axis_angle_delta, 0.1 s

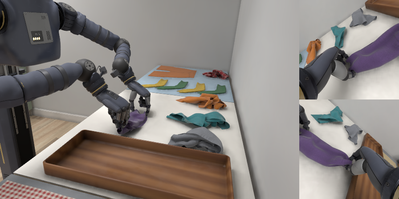R 497 -102 48, 1 5 -100, 100 7 1, 0, tips 16 41 123, 16 56 125, 7 45 63, -10 43 56, -22 42 51. L 502 107 15, 2 -14 -99, -100 0 -2, 27, tips 15 -18 125, 15 -76 125, 6 -43 74, -10 -41 65, -21 -39 59. Base. Camera 781 -744 401, -25 91 -34, 96 28 4

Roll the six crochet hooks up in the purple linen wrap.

right position: 0.0 0.0 0.0; thumb: 0.1 1.0 -0.4; index: 0.2 -1.1 -0.4; middle: 0.0 0.0 0.0; ring: 0.0 -0.1 0.0; little: 0.1 -0.1 0.0
left position: 0.0 0.0 -0.1; gripper: 2.6; thumb: 0.0 -0.4 0.0; index: 0.0 0.2 0.0; middle: 0.0 0.0 0.0; ring: 0.0 0.0 0.1; little: 0.0 0.1 0.0
base: 0.0 0.0 0.0
